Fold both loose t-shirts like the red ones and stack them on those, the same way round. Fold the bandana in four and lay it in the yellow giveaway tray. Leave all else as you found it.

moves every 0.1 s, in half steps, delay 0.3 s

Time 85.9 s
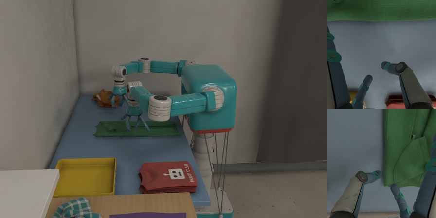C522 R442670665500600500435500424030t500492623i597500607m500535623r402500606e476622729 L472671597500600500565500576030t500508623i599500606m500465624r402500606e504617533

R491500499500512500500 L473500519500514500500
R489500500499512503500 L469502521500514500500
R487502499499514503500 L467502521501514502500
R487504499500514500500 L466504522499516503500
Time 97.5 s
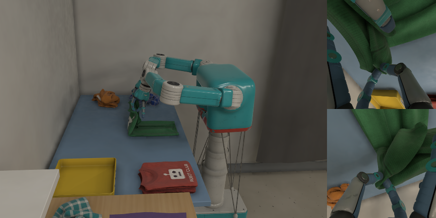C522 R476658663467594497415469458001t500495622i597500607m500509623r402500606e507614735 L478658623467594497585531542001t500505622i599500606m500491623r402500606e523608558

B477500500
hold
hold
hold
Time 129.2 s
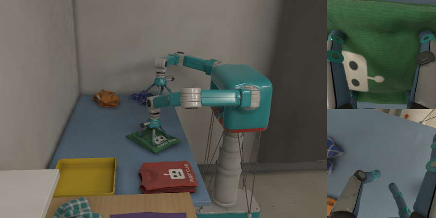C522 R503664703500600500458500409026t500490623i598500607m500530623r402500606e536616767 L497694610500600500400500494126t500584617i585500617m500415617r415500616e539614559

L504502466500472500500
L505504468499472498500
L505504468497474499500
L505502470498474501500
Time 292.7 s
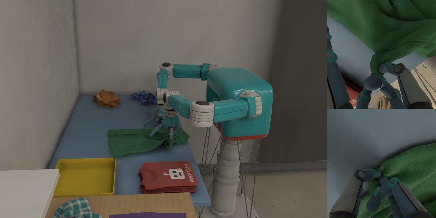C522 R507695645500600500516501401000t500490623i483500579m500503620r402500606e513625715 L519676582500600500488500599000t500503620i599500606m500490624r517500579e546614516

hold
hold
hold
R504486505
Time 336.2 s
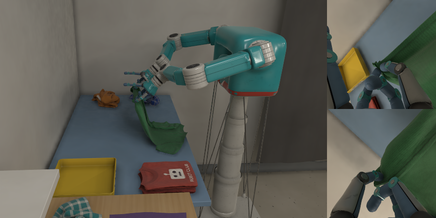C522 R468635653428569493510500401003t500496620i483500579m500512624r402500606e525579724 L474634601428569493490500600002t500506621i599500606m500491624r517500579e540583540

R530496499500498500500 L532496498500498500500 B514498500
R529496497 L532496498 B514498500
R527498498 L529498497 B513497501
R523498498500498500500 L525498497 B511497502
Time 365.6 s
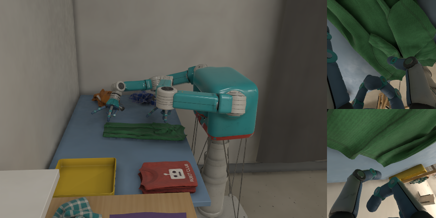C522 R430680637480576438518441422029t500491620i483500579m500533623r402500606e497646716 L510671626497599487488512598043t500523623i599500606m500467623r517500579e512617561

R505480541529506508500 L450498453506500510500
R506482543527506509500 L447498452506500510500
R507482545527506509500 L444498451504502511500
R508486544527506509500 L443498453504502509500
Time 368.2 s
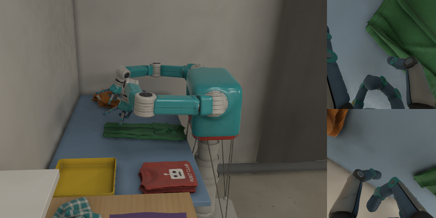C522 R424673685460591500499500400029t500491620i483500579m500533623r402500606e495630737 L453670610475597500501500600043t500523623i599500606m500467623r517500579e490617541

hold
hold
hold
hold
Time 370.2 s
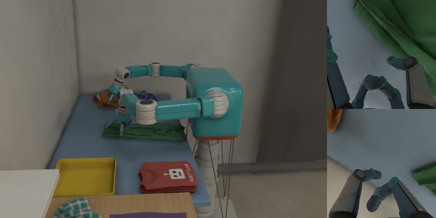C522 R423672683459591500500500400029t500491620i483500579m500533623r402500606e494630736 L454685605491600499502501600043t500523623i599500606m500467623r517500579e491626541

R503498490495510491500 L486510536500508500500
R504498488493512492500 L487504537500508500500
R503498486493514492500 L487502539500508500500
R503498486494516490500 L487500539500508500500
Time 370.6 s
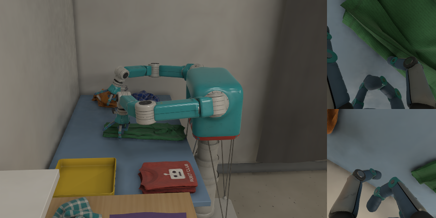C522 R424672682463593500494498400029t500491620i483500579m500533623r402500606e493630734 L452690611493600499507502600043t500523623i599500606m500467623r517500579e489628549

R502500484494518490500 L487498539500508500500
R504502481494520490500 L487498539500508500500
R505502481493520488500 L488498535500510500500
R505502481493520488500 L487496527499512503500
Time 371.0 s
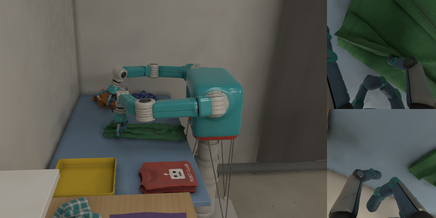C522 R424673679469595499484494401029t500491620i483500579m500533623r402500606e492630731 L449691618493600499513502599043t500523623i599500606m500467623r517500579e489629557

R505502479494522490500 L488494518499516503500
R507502478495524491500 L487486511499524498500
R506504476495524491500 L486476508499532496500
R505504479496524491500 L486472503499536498500
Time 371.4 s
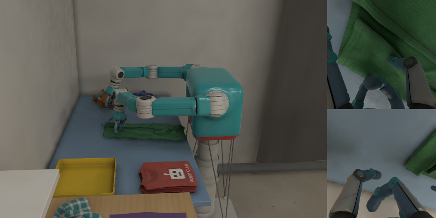C522 R425674674478598498467491406029t500491620i483500579m500533623r402500606e489631724 L445691626493600499522503598043t500523623i599500606m500467623r517500579e489629567

R507504478496524491500 L487476501499536498500
R508504476497524493500 L488482496499534498500
R506506476497524493500 L490486495497530499500
R506506476497524493500 L490488491497528499500
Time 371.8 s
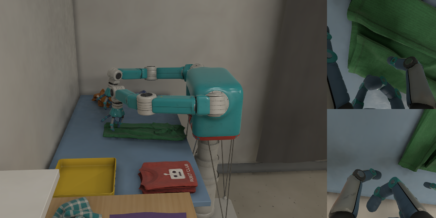C522 R426676670484599498450490414029t500491620i483500579m500533623r402500606e487632718 L442687627495600500544503590043t500523623i599500606m500467623r517500579e489627571

R508506477498526494500 L491490488499528498500
R508508477500524494500 L492492486499528498500
R508508477500522494500 L493492483499526498500
R507506480499522496500 L493494481499524498500
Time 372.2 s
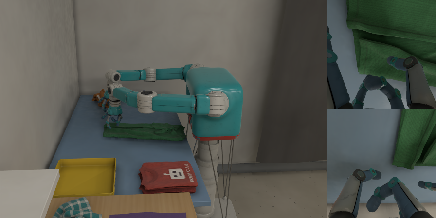C522 R427678664490599498434492425029t500491620i483500579m500533623r402500606e486633713 L440684626496600499564503577043t500523623i599500606m500467623r517500579e490625572

R507506480499522496500 L495494482499522498500
R506506483499520496500 L498494484499520498500
R505506481499518496500 L497496482500520500500
R506506483499516498500 L497496482500518500500
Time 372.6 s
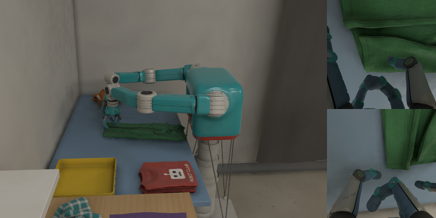C522 R428679660493600499423494436029t500491620i483500579m500533623r402500606e486634709 L438683623497600500576503565043t500523623i599500606m500467623r517500579e489625571

R507504484499514498500 L497496482499516498500
R506504489499514498500 L499496486499514498500
R505502492499512498500 L499496486500512500500
R504500494500506500500
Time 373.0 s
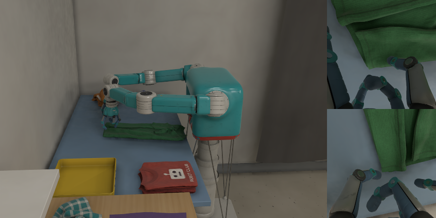C522 R429682656496600499415496448029t500491620i483500579m500533623r402500606e485635705 L437683619497600500585502553043t500523623i599500606m500467623r517500579e489625568

R503498497 L501496497500502500500
hold
hold
Lt500492500
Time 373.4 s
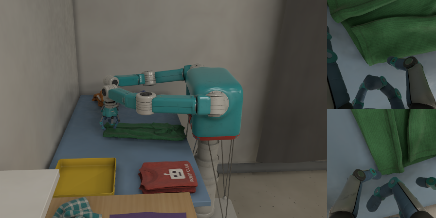C522 R430683654496600499411496455029t500491620i483500579m500533623r402500606e485636703 L436683616498600500589502545043t500523623i599500606m500467623r517500579e489625565

hold
hold
hold
hold
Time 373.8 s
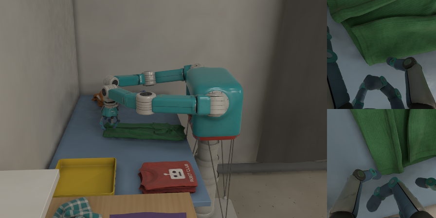C522 R430683654496600499411496455029t500491620i483500579m500533623r402500606e485636703 L436683616498600500589502545038t500518624i599500606m500467623r517500579e489625566

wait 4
R504504499 L501504502
R506512498 L499512503
R507518497 L495518504
R509522496498502501500 L495520504499500498500
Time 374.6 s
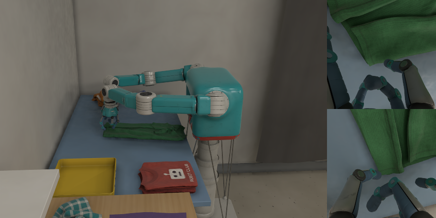C522 R430683654496600499411496455029t500491620i483500579m500533623r402500606e485636703 L436683616498600500589502545035t500515623i599500606m500467623r517500579e489625566

R510526498 L498522505
R506528500 L498524505
R504526499 L499524503
R502524499 L502522499
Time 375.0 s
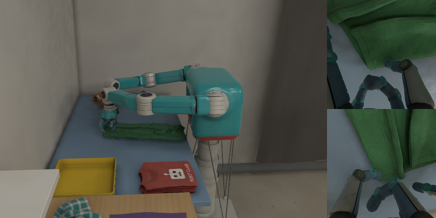C522 R432689653496600499411496455029t500491620i483500579m500533623r402500606e486640704 L435688617499600499589501545035t500515623i599500606m500467623r517500579e489628570

R501520502e499504498 L502518499
R503516501 L502514499
R503506501 L502508499
hold
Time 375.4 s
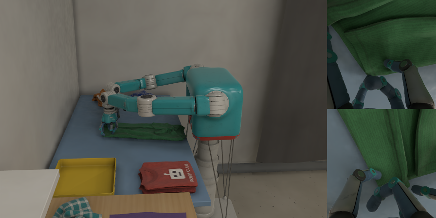C522 R432695653496600499411496455029t500491620i483500579m500533623r402500606e487642704 L435693618499600500589501545035t500515623i599500606m500467623r517500579e490631571

R500502500499500498500
hold
hold
Lt500492500m500509500
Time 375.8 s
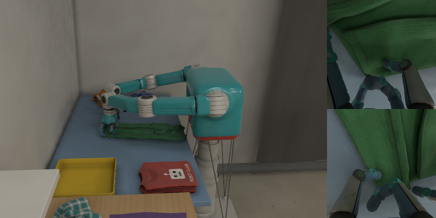C522 R432695653496600498411495455029t500491620i483500579m500533623r402500606e487642704 L435694618499600500589501545034t500514623i599500606m500467623r517500579e490631572

Lt500488498m500507502
Lm500507502
Lm500507501
Lm500507501
Lm500508500
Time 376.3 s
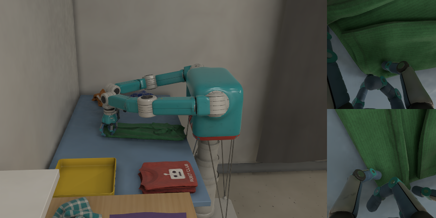C522 R432695653496600498411495455029t500491620i483500579m500533623r402500606e487642704 L435694618499600500589501545020t500505622i599500606m500472624r517500579e490631571

L503506501501500497500t500498498m500508500
Lm500509499
L504506500t500497498m500509499
Lt500498498m500509498
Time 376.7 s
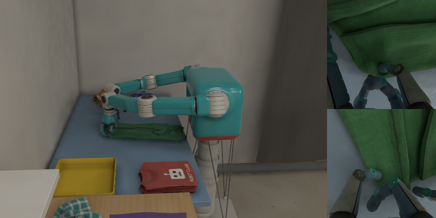C522 R432695653496600498411495455029t500491620i483500579m500533623r402500606e487642704 L434694617498600499589502545009t500503621i599500606m500480624r517500579e490631572

Lm500510498
Lm500510497
Lm500511497
Lm500511496
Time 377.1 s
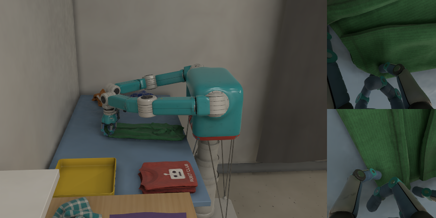C522 R432695653496600498411495455029t500491620i483500579m500533623r402500606e487642704 L434694618499600500589501545003t500502620i599500606m500486623r517500579e490631572

Rt500505500m500495500
Rt500508499m500493502
hold
Rm500493502
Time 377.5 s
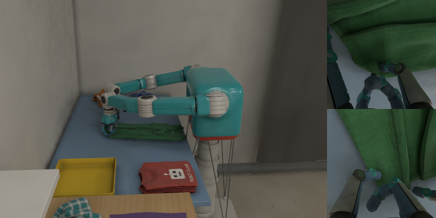C522 R432695653496600498411495455028t500491620i483500579m500533623r402500606e487642704 L434694617499600500589501545002t500504621i599500606m500489623r517500579e490631572

Rm500492501
Rm500491500
Rm500490499
Rm500490498
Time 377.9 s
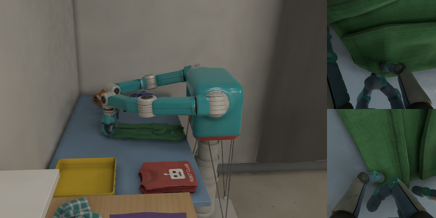C522 R432695653496600498411495455016t500498619i483500579m500528625r402500606e487642704 L434694617499600500589501545002t500505621i599500606m500489623r517500579e490631572

Rm500490498
Rm500490498
Rm500490498
Rm500490497
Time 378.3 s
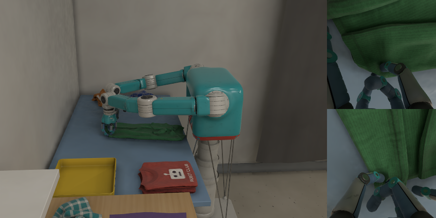C522 R432695653496600498411495455005t500499619i483500579m500517624r402500606e487642704 L434694617499600500589501545002t500505621i599500606m500489623r517500579e490631572

Rm500489496
hold
Rt500502499
R503498501 L504500500500500500500
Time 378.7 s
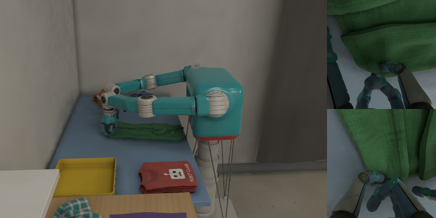C522 R432695653496600498411495455000t500497620i483500579m500511623r402500606e487642704 L434694617499600500589501545002t500505621i599500606m500489623r517500579e490631572

R503490501503500501500 L504492500499500503500
R500480500 L502482499500500504500
R500472500501500504500 L500472500500500506500
R500472500 L500472500500500506500
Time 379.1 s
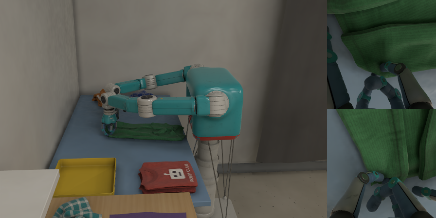C522 R432695653496600498411496455000t500497620i483500579m500510623r402500606e487642704 L435694618498600500589502545002t500505621i599500606m500489623r517500579e490630571

R500476500501500502500 L500476500500500504500
R502484499 L500484500499500503500
R502492499
hold
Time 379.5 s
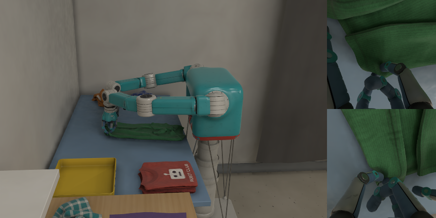C522 R432690653494600499411494455000t500496620i483500579m500510623r402500606e486640705 L434690618495600500589505545002t500505621i599500606m500490624r517500579e489628568

hold
R502486499500500504500 L502484499500500504500
R504472500497500510500 L504472499499500509500
R504460500499500513500 L504460499498500511500
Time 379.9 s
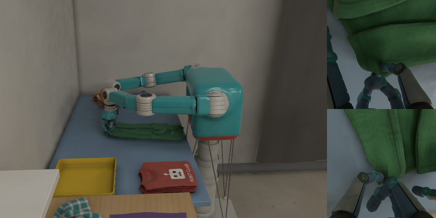C522 R432689653494600499411494455000t500496620i483500579m500510623r402500606e486639705 L434688618493600499589506545002t500505621i599500606m500490624r517500579e489627568

R504456500499498515500 L504456499499500513500
R506450500498498516500 L506450498498500516500
R508446499496500517500 L508448499498500518500
R513446499496500519500 L513446499498500518500
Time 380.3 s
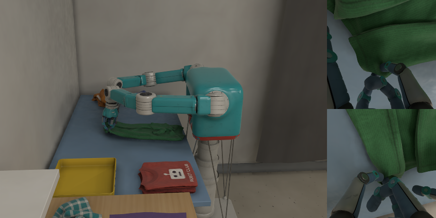C522 R432683653487599499412487455000t500496620i483500579m500510623r402500606e486637709 L434682617487599498589513545002t500505621i599500606m500490624r517500579e488622563

R517448500498500518500 L516446498498500518500
R519452499498500516500 L519450499498500516500
R521456498498500516500 L522456500497500514500
R522464500499500513500 L520464501498500511500
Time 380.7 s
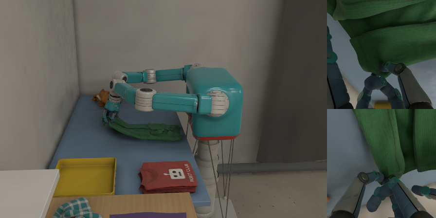C522 R433673653475597497414476455000t500496620i483500579m500510623r402500606e487635713 L436673617476597497586523545002t500505621i599500606m500490624r517500579e488617558

R518472502499500509500e501486514 L516472498499500509500
R511484500 L511482500500500506500
hold
hold
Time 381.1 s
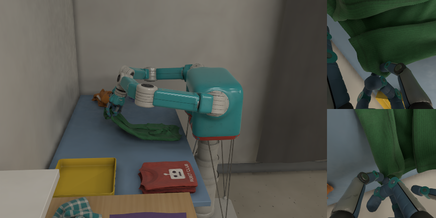C522 R437664653463593495418465455000t500496620i483500579m500510624r402500606e487632719 L440663617464593496583534544002t500505621i599500606m500490624r517500579e489610554

L502498499
R502496499
hold
hold
hold
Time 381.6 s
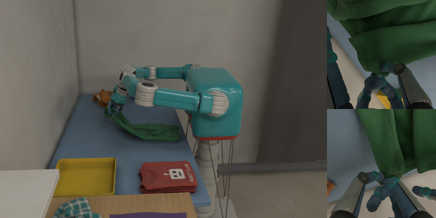C522 R438663653463593495418465455000t500496620i483500579m500510624r402500606e487631719 L441661617463593496582535544002t500505621i599500606m500490624r517500579e489609553

hold
B499500500
B493500500
B482500500
B469500500
B457500500
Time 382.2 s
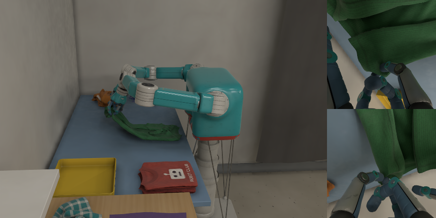C522 R438663653463593495418465455000t500496620i483500579m500510624r402500606e487631719 L441662617463593496582535544002t500505621i599500606m500490624r517500579e490610553

B448500500
B442500499
B439500499
B439500499
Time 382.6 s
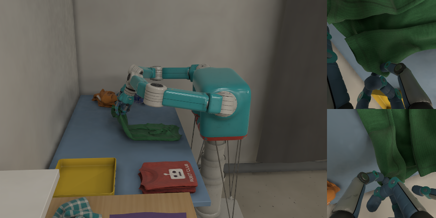C522 R451663653463593495418465455000t500496620i483500579m500510624r402500606e500631719 L453662617463593496582535544002t500505621i599500606m500490624r517500579e502609553

B442500499
B448500499
B459500499
B470500499
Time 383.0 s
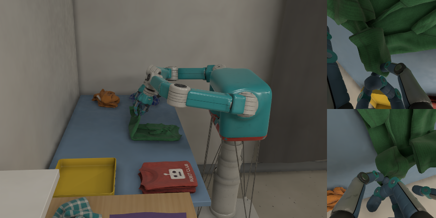C522 R480663654463593495418465455000t500496620i483500579m500510624r402500606e532631720 L482661618463593496582535544002t500505621i599500606m500490624r517500579e534610555

B483500499
hold
hold
hold
